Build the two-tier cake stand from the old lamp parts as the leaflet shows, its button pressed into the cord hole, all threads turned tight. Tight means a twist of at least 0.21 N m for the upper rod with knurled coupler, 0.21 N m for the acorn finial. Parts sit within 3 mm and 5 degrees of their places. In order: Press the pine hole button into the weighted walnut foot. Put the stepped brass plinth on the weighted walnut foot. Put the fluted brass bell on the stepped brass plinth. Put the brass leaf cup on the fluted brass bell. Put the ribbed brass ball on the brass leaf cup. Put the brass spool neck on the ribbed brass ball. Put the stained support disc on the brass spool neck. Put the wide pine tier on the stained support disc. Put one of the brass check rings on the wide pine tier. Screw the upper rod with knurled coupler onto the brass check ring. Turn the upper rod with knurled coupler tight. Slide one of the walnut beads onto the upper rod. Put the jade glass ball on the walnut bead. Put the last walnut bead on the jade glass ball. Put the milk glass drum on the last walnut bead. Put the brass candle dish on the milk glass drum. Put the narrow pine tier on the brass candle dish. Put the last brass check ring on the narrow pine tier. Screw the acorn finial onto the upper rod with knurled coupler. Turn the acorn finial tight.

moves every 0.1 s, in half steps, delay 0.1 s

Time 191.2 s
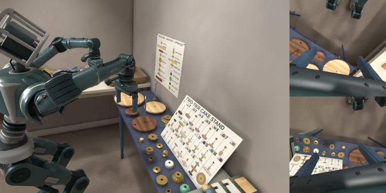C526 R485612443500600500432500574110e443562381 L429611531500600501432500573110e364568566

hold
B502499496
B508498485
B516495470
B523493456
B529490444
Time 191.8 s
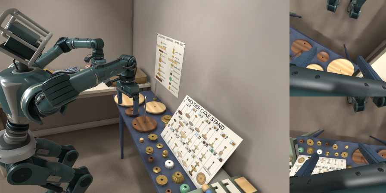C526 R488612435500600499439500579110e442562376 L440611527501600501438500578110e378568567

B534489435
B537487430
B537487428
B536487430
B533488434
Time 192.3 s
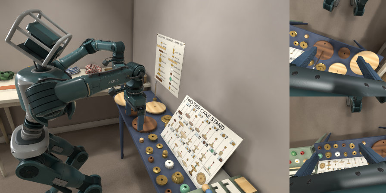C526 R496612407500600500461500592110e436562362 L474611508501600501460500592110e424568563

B530490442
B524492453
B518495466
B510497480
hold
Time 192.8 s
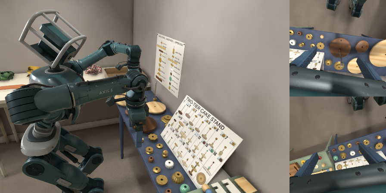C526 R497612389500600500477500597110e430562355 L491611493501600501476499597110e451568555

hold
hold
hold
hold
hold
hold
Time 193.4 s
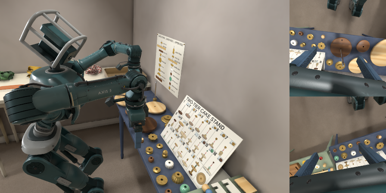C526 R497612389500600500476500597110e430562355 L491611493501600501476500597110e451568555

R500508500e500508500 L500508500e500508500
R500524500e500524500 L500524500e500524500
R500538500e500538500 L500538500e500538500
R500542500e500542500 L500542500e500542500
R500536500e500540500 L500538500e500538500
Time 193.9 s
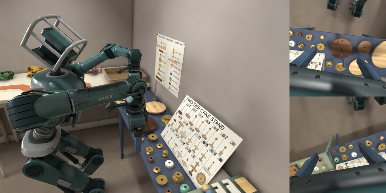C526 R497620389500600500476500597110e430569355 L491619493501600501476500597110e451575555

R500522500e500526500 L500524500e500526500
L500508500
hold
hold
hold
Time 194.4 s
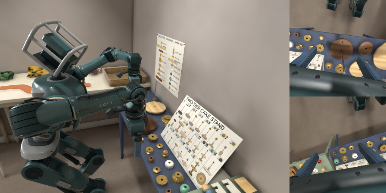C526 R497622389500600500477500597110e430572355 L491621493501600501476500597110e451578555

R500502500
hold
R500504498
R500508492502496500500
R502514487504492497500e492516489
R501520484505490497500e489520486
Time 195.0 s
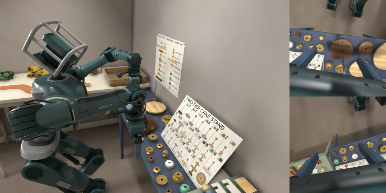C526 R497624387500600501474499596110e429574353 L491622493501600501476500597110e451578555

R500528482505488497500e490528482
R500536482507482496500e491538477
R503544483507478495500e491546475
R504550489509474494500
R506556499509468494500
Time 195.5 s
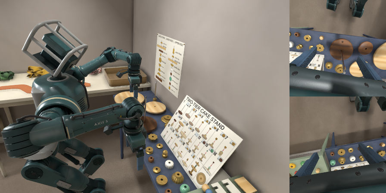C526 R497635383504600509456494590110e427585347 L491622493501600501476500597110e451578555

R508562509511462492500e504564479
R510566520510458490500e508572480
R513570536510452488500e522576487
R516568552507444486500e531574494
R520564569507438482500e538570498
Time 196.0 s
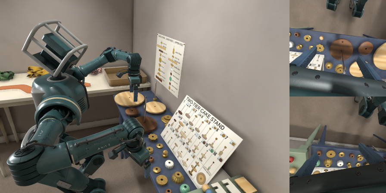C526 R500653391507598520422493562110e431604343 L491622493501600501476500597110e451578555

R519558584506434480500e546564507
R519550596504430477500e556560515
R518542609501424473500e564552524 Le498496502
R513530614498422472500e569534529
R510520622495414466500e575522536
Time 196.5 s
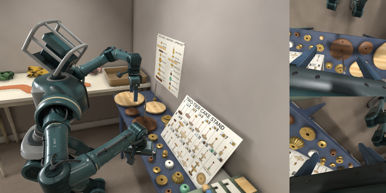C526 R505666418511595529401512497110e447619348 L491622493501600501475500597110e451578555

R505514617493416465500e574510542
R498508611489418465500e573504549
R493502606487418464500e569490549
R489500596484420462500e563476551
R488498582482424463500e555466550 Le500502500
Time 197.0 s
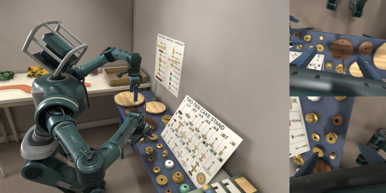C526 R505667448520594529442535427110e467618362 L491622493501600501476500597110e451578555

R486496572480426463500e549460551 Le500500500
R486496560478432464500e543456553
R487498547477438466500e534452546 Le500500500
R489498537478442470500e527454544
R493498526478450474500e518454539
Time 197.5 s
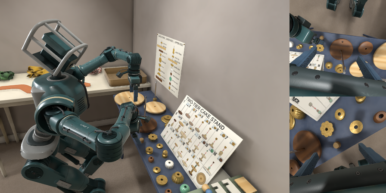C526 R502667464532591526509524403110e478606375 L491622493501600501476500597110e451578555

R494498520479458476500e515454534
R495500513482464479500e510462531
R498498509485470485500e506470521
R499500504487478488500e504476518
R500500502490486492500
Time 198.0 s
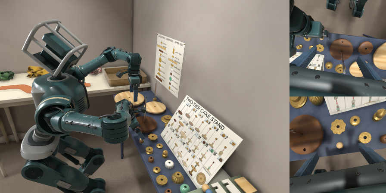C526 R501666467540589522543503410110e481596382 L491622493501600501476500597110e451578555

R500500502495492495500
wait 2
R500500500500500500500
hold
L502500502500504500460
L511504514499522504460
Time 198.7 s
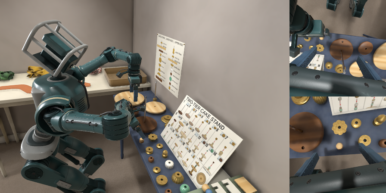C526 R501666467542588521546500411110e481596383 L491622493501600501476500597110e451578555

L524508530498544509460
L538514547499566515500
L546518558501582516500
L549520562504590518500e518522480
L549520564507592517500e510496467
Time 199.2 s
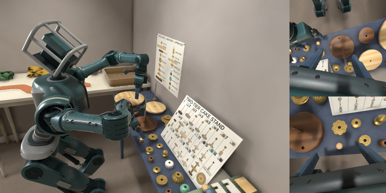C526 R501666467542588521546500411110e481596383 L500625504489599503531500595069e455586554

L551518563513592514500e506486460
L551518561515592511500e508488460
L553522559516592509500e506494468
L554526555520594506500e506502480
L553530549521592504500e503506495
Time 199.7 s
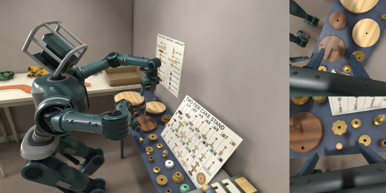C526 R501666467542588521546500411110e481596383 L514631520489596526592500538068e457585545

L554534544520592500500e499506515
L555538538520594496500e494506530
L553542532519594494500e491512545
L552546524518592490500e489518555
L551548518516592487500
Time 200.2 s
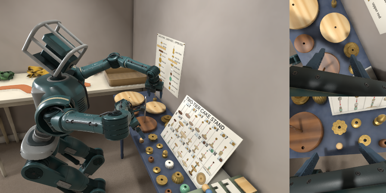C526 R501666467542588522546500411110e481596383 L528641531521589541589500454068e456588554

L549552513513592485500
L550558506511594484500
L549560498506592480500e476540566
L548562494502590479500e475546560
L543558491500584480500
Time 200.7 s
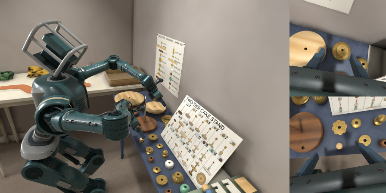C526 R501666467542588522546500411110e481596383 L542656533560579514522500402068e450598571

L537552493498574482500
L527536494497554486500
L518520496498532490500
L510508498497514495500
L504502499498504498500
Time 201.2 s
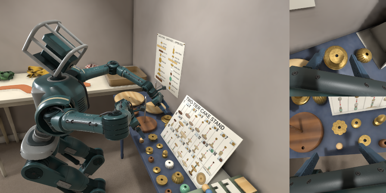C526 R501666467542588521546500411110e481596383 L550667531567571480471501404068e448609577

hold
hold
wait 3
L498502498
hold
hold
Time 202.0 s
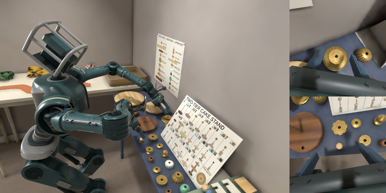C526 R501666467542588521546500411110e481596383 L550667531568571479470500405068e448609577

hold
R507518503500500500460 L510522498500496500500
R515536505500500500460 L517546495500492500500
R524550507500500500460 L517554493500490500500
R522552510500500500460e514520518 L511542494500492500500e516516478
R515542505500500500460 L505530497
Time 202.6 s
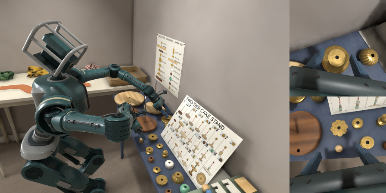C526 R505675469542588521546500411083e484601387 L553676530569571483476500403068e452614572

R507528503500500500460 L502520500500500500473
R502520500500500500466 L500510500500500500500
R502514500500500500460 L500502500500498500500
R500508500500500500460
R500502500500498500467
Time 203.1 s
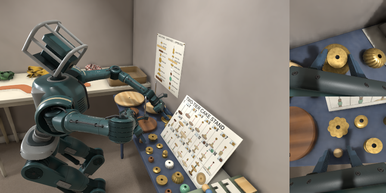C526 R506681469541589521546500411038e485603388 L553679530569571484477500403055e452615571

R500500500
hold
hold
hold
R498474500
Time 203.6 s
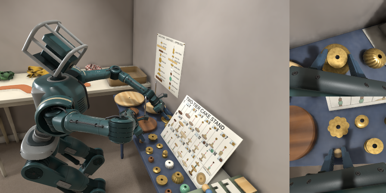C526 R506681469541588522547500412021e485603388 L553680530569571484477500403055e452615571

R495452507
R481456536500498500500
R462474567500496500500
R452486585500494500500
R449494590500494500500
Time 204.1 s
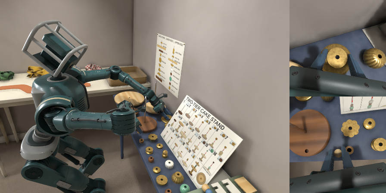C526 R499672482541588523549500413021e488598399 L553680530569571484477500403055e452615571

R452496585500494500500e515494597
R456498574e509494584
R468498553502496500500
R478500535
R493498516
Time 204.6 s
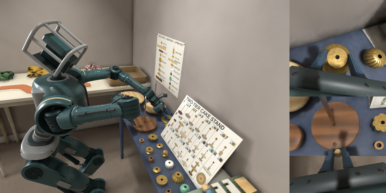C526 R489672499540588525552500415021e490598418 L553680530569571484477500403055e452615571

hold
R500500500
hold
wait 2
R518500509
R532504518
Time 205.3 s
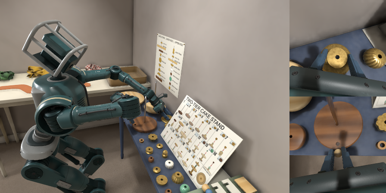C526 R489672500540588525553500415021e490598419 L553679530569571484477500403055e452615571

R530510516
R518516511
R509518504
R502518502
R500514502
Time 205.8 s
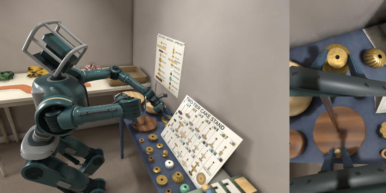C526 R495675503540588525552500415021e491601421 L553680530569571484477500403055e452615571

R500514502
R500516500
R500520500
R500518500498500502500
hold
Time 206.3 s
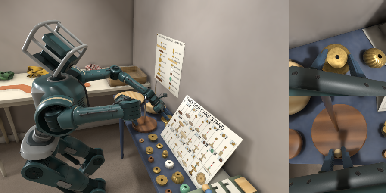C526 R495678503541588525553500415021e491602421 L553679530569571484477500403055e452615571

hold
R500506500
R500502500500500500511
hold
R500500500
hold
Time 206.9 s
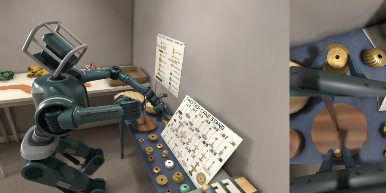C526 R495678503540588525553500415031e491602422 L553679530569571484477500403055e452615571

hold
R500490500
R502480502
R503474504
R505476503
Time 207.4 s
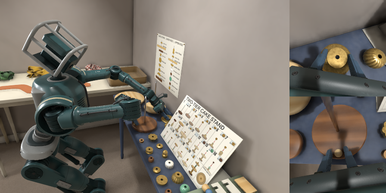C526 R495675503540588525552500415032e491600421 L553679530569571484477500403055e452615571

R505486503
R502496502
hold
R500500500500498500468
hold
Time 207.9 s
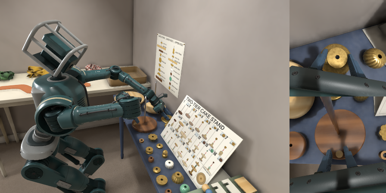C526 R496673504540588525553500415031e491599421 L553679530569571484477500403055e452615571

hold
hold
hold
hold
R500502500
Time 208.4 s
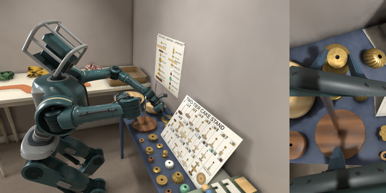C526 R496673504540588525553500415000e491599421 L553679530569571484477500403055e452615571

R500512500
R500520500
R500522500
R500520500
R498520498498502502500
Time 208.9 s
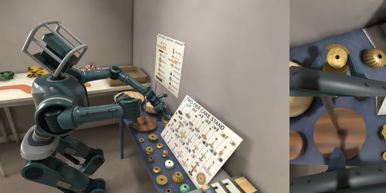C526 R496675504541588525553500415000e491601421 L553679530569571484477500403055e452615571

R498520498
hold
hold
R499496496 L496476501
R504474489498502502540 L490450500500502500500
